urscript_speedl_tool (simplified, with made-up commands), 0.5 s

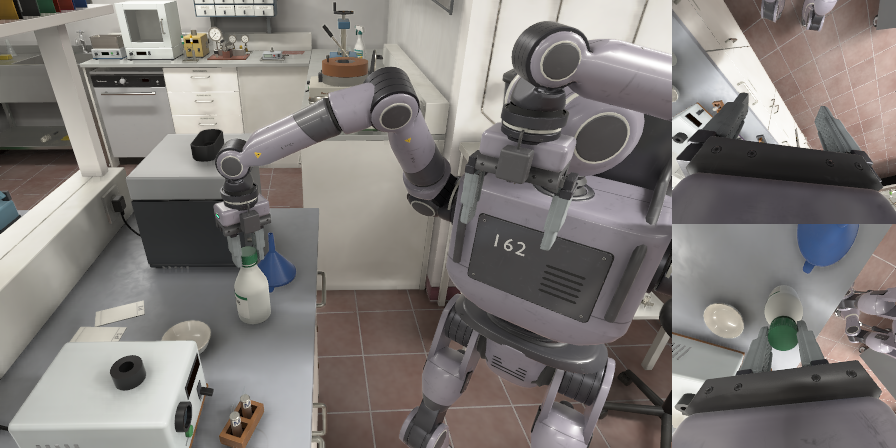R -179 504 715, 0 100 -1, 84 1 55, 37. L 224 289 481, -1 100 0, 79 0 -61, 94. Camera 666, 0 51 86, 100 0 0

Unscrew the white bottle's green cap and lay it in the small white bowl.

right: speedl(in_tool([0.000, 0.000, -0.002, 0.00, 0.00, -1.77]), a=5)
right: rq_move(203)
left: speedl(in_tool([0.000, 0.000, 0.000, 0.00, 0.00, 0.00]), a=5)
left: rq_move(0)
